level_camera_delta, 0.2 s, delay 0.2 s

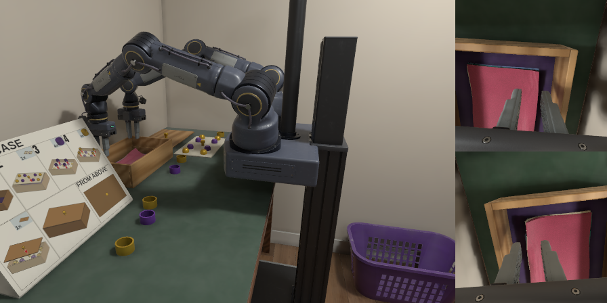R -413 357 1272, 0 100 0, 97 0 -26, 25. L -466 366 1056, 0 100 0, -97 0 26, 25. Base. Camera 464, 1 32 95, 100 -2 0

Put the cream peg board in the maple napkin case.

R519463495500500500504 L518457495500500500507 B500500500
